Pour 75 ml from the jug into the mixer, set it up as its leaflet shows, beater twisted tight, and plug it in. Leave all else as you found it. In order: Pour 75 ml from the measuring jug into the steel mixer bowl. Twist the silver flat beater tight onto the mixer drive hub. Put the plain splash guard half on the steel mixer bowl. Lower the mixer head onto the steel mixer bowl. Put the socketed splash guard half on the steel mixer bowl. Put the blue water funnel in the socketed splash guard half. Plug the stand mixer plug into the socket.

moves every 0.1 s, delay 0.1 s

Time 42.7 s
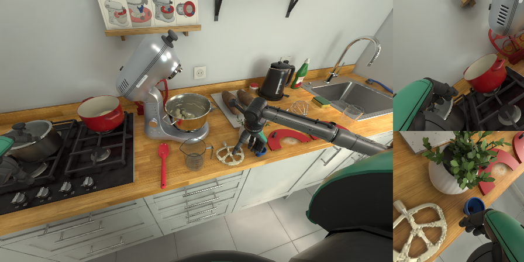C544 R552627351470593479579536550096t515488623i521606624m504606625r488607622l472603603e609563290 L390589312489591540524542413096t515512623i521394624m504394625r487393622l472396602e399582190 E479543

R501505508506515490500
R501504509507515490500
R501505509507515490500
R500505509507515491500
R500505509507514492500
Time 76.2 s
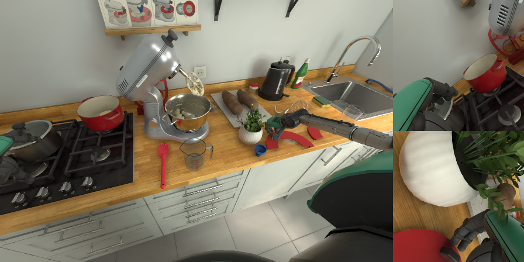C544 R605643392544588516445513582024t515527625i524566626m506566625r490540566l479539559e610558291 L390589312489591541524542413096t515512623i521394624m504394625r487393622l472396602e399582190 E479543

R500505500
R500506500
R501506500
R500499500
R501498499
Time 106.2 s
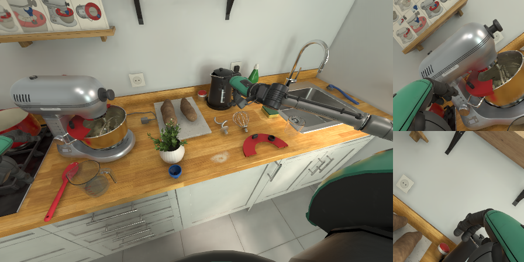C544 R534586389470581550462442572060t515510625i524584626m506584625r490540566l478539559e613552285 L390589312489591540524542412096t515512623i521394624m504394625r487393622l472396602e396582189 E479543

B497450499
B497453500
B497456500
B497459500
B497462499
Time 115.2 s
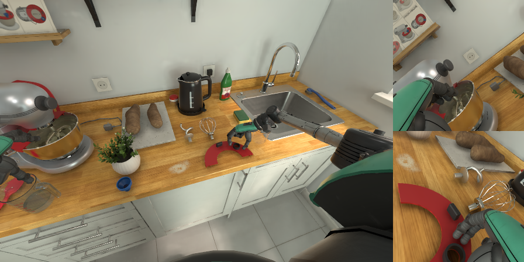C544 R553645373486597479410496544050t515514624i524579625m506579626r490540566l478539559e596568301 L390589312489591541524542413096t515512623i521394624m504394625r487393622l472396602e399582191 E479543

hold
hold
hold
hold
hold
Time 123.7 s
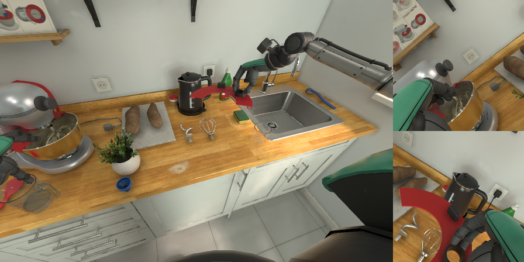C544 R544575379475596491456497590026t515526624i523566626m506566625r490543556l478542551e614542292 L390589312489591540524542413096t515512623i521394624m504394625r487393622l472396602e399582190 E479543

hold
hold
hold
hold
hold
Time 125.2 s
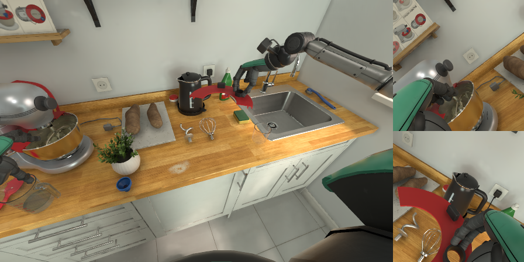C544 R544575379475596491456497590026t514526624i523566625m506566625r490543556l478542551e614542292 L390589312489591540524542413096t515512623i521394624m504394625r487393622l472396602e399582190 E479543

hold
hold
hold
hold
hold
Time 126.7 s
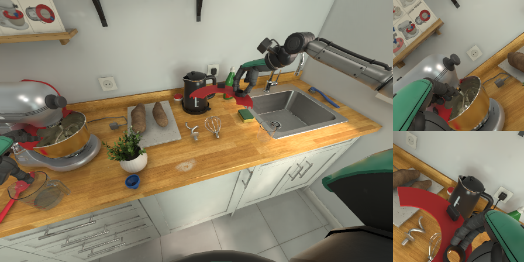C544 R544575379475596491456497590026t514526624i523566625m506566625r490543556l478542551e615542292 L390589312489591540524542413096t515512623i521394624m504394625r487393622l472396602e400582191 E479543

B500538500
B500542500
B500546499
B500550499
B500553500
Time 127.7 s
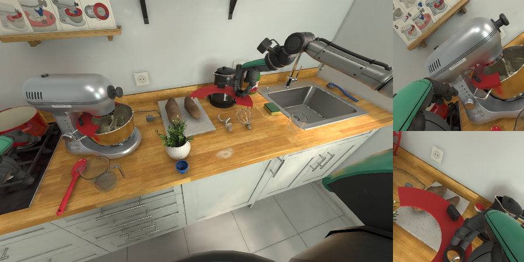C544 R544575379475596491456497590026t514526624i523566625m506566625r490543556l478542551e617542293 L390589312489591540524542413096t515512623i521394624m504394625r487393622l472396602e401582191 E479543

B500561499
B500561499
B500560499
B500560499
B500558500
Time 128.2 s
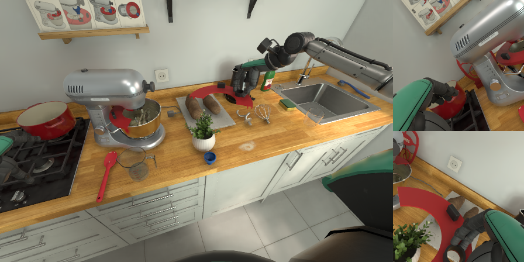C544 R544575379475597491456497590026t514526624i523566625m506566625r490543556l478542551e617542293 L390589312489591541524542413096t515512623i521394624m504394625r487393622l472396602e402582191 E479543

B500555500
B500553499
B500550499
B500547500
B500543500
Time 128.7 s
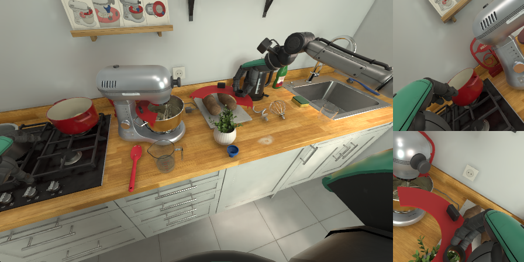C544 R544575379475597491456497590026t514526624i523566625m506566625r490543556l478542551e617542293 L390589312489591541524542413096t515512623i521394624m504394625r487393622l472396602e401582191 E479543

B500539499
B500534499
B500530500
B500525500
B500520500
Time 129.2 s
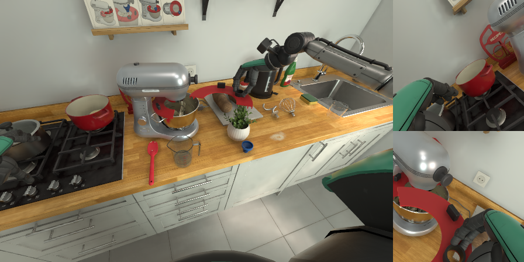C544 R544575379475597491456497590026t514526624i523566625m506566625r490543556l478542551e616542293 L390589312489591541524542413096t515512623i521394624m504394625r487393622l472396602e400582191 E479543

B500515500
B500510500
hold
hold
hold
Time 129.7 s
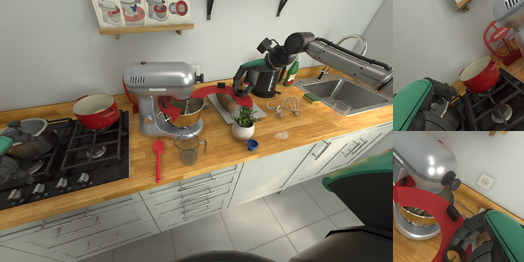C544 R544575379475597491456497590026t514526624i523566625m506566625r490543556l478542551e614542292 L390589312489591541524542413096t515512623i521394624m504394625r487393622l472396602e399582190 E479543

hold
hold
hold
Rt503525491m500489496
hold
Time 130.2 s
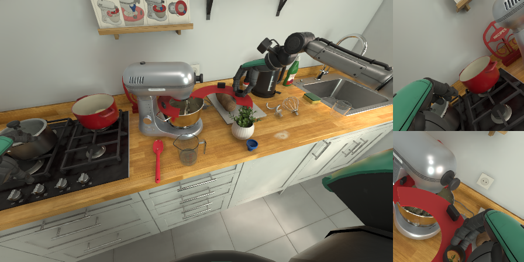C544 R544575379475596491456497590026t514526624i523566625m506566625r490543556l478542551e614542292 L390589312489591540524542413096t515512623i521394624m504394625r487393622l472396602e399582190 E479543

hold
hold
hold
hold
hold
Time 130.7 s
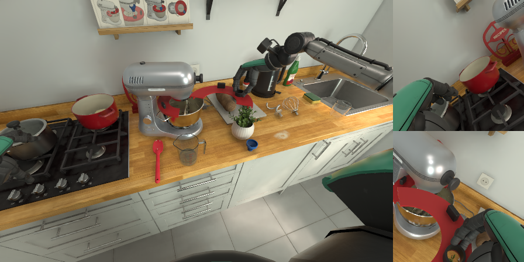C544 R544575379475596491456497590026t514526624i523566625m506566625r490543556l478542551e614542292 L390589312489591540524542413096t515512623i521394624m504394625r487393622l472396602e399582190 E479543

hold
hold
hold
hold
hold
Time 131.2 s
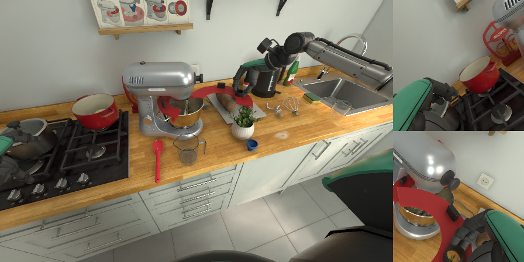C544 R544575379475596491456497590026t514526624i523566625m506566625r490543556l478542551e614542292 L390589312489591540524542413096t515512623i521394624m504394625r487393622l472396602e399582190 E479543

hold
hold
hold
hold
hold
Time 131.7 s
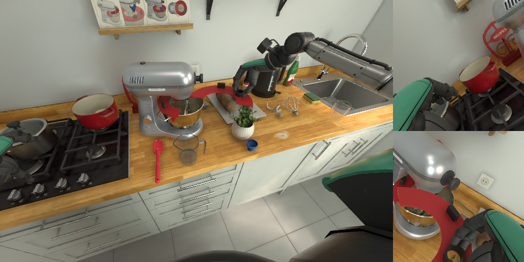C544 R544575379475596491456497590026t514526624i523566625m506566625r490543556l478542551e614542292 L390589312489591540524542413096t515512623i521394624m504394625r487393622l472396602e399582190 E479543

hold
hold
hold
hold
hold
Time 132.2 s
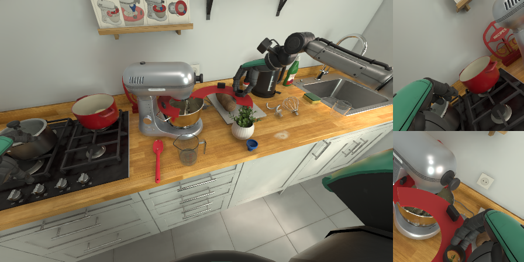C544 R544575379475596491456497590026t514526624i523566625m506566625r490543556l478542551e614542292 L390589312489591540524542413096t515512623i521394624m504394625r487393622l472396602e399582190 E479543

hold
hold
hold
hold
R506504501500504500500t504525492i499485495
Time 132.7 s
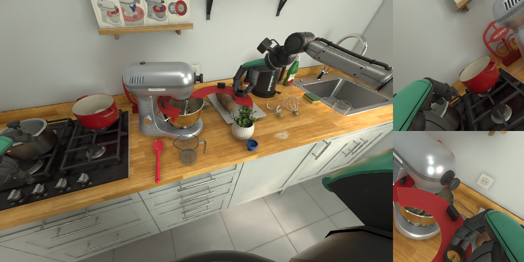C544 R544575379475596491456497590026t514526624i523566625m506566625r490543556l478542551e614542292 L390589312489591540524542413096t515512623i521394624m504394625r487393622l472396602e399582190 E479543

R512509502500508500500
R517514502500512501500
R520517503501516501500
R520517505501520501500
R516515506501522501500
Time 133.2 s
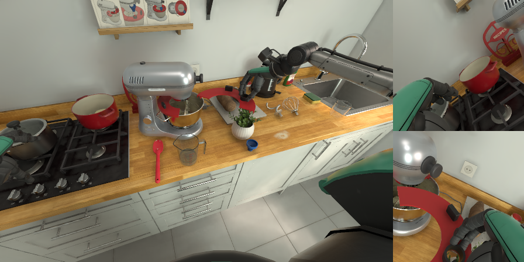C544 R552582381473596497476496597026t515526624i524566625m506566625r490543556l478542551e617540288 L390589312489591541524542413096t515512623i521394624m504394625r487393622l472396602e399582190 E479543

R509512508500524501500
R501508509500524501500
R491504511501525500500
R484502512501525500500
R475501513501525501500
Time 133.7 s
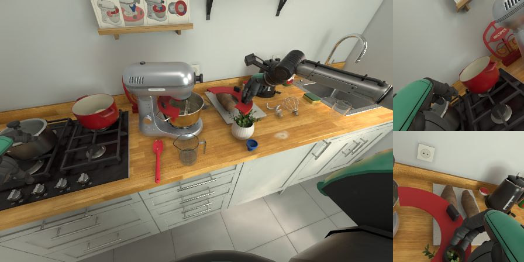C544 R553587386474596510519495598026t515526624i524566625m506566625r490543556l478542551e616542289 L390589312489591540524542413096t515512623i521394624m504394625r487393622l472396602e399582190 E479543

R469503513501524501500
R463506513500523501500
R460510513500522500500e455520534
R458515512501519500500e453517530
R459517510501515500500
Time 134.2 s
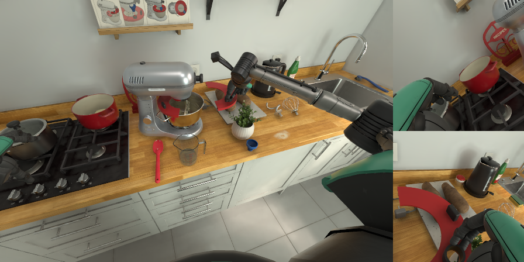C544 R536590393479596520558495581026t515526624i524566625m506566625r490543556l478542551e599553305 L390589312489591540524542413096t515512623i521394624m504394625r487393622l472396602e399582190 E479543

R462516507500510500500
R465513506500505500500
R472511504
R480508502
R490503501
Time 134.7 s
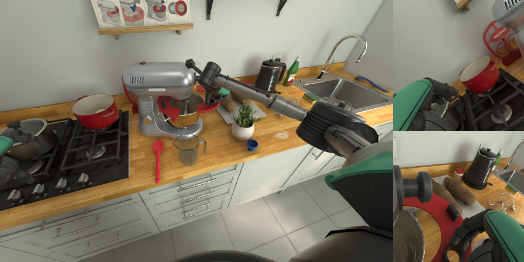C544 R518598397482596523568495574026t515526624i524566625m506566625r490543556l478542551e577560314 L390589312489591540524542413096t515512623i521394624m504394625r487393622l472396602e399582190 E479543

R497500500
hold
hold
hold
hold
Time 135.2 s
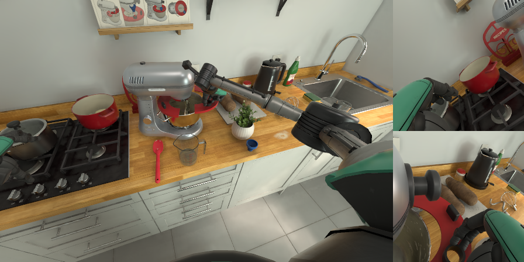C544 R517599397482596523567495574026t515526624i524566625m506566625r490543556l478542551e576560314 L390589312489591541524542413096t515512623i521394624m504394625r487393622l472396602e399582190 E479543

hold
hold
hold
hold
hold
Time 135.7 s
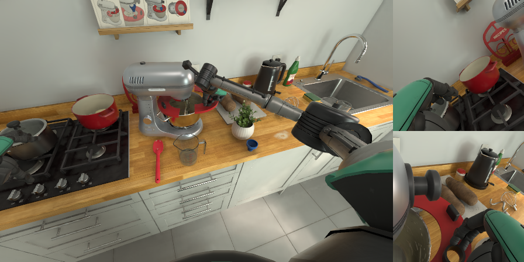C544 R517599397482596523567495574026t515526624i524566625m506566625r490543556l478542551e576560314 L390589312489591540524542413096t515512623i521394624m504394625r487393622l472396602e399582190 E479543

hold
hold
hold
hold
hold
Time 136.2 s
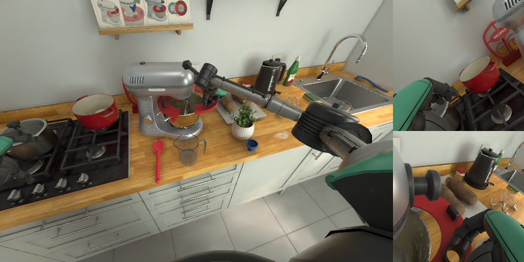C544 R517599397482596523567495574026t515526624i524566625m506566625r490543556l478542551e576560314 L390589312489591540524542413096t515512623i521394624m504394625r487393622l472396602e399582190 E479543

hold
hold
hold
R491501501501501499500
R481502502501502498500
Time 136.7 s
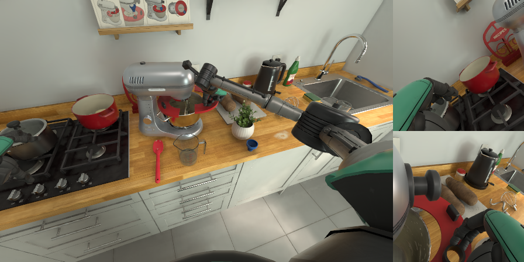C544 R517599397482596523568495573026t515526624i524566625m506566625r490543556l478542551e576560314 L390589312489591540524542413096t515512623i521394624m504394625r487393622l472396602e399582190 E479543

R475502502500502498500
R474501502500502497500
R476502502500502497500i497485494
R479503502501502498500
R485505501t502524493i497485495e484498502
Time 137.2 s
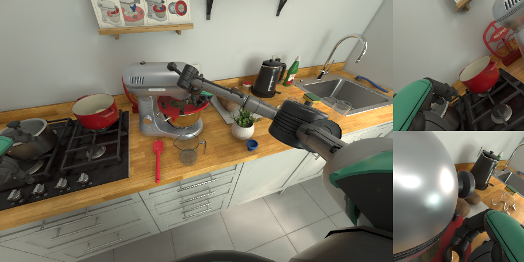C544 R504600399487596524570492571026t515525624i524566625m506566625r490543556l478542551e563560317 L390589312489591540524542413096t515512623i521394624m504394625r487393622l472396602e399582190 E479543

R490505500
R496502501
R498501500
hold
hold
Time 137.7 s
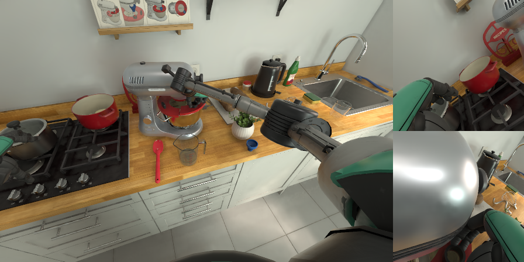C544 R500602399487596525570491570026t515525624i523566625m506566625r490543556l478542551e557560317 L390589312489591540524542413096t515512623i521394624m504394625r487393622l472396602e399582190 E479543

hold
R501499500
R501500500
R500502500
R500504500
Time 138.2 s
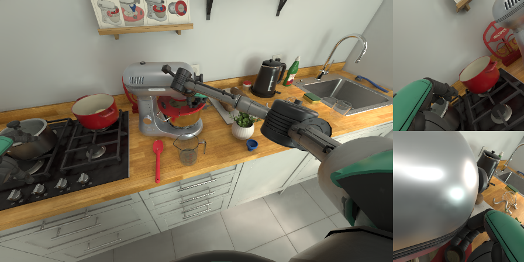C544 R500602399487596525570491570026t515525624i523566625m506566625r490543556l478542551e557560317 L390589312489591540524542413096t515512623i521394624m504394625r487393622l472396602e399582190 E479543

R500505500
R500505500
R500505499
R501506499
R501506500
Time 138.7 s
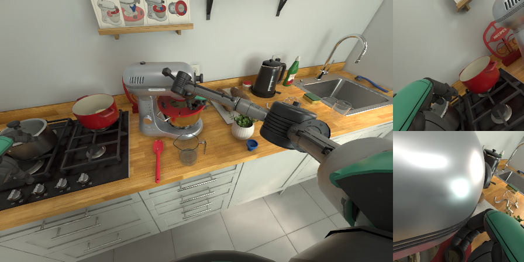C544 R500605399487596525570491570026t514525624i523566625m506566625r490543556l478542551e557561317 L390589312489591540524542413096t515512623i521394624m504394625r487393622l472396602e399582190 E479543

R500499500
hold
hold
hold
hold
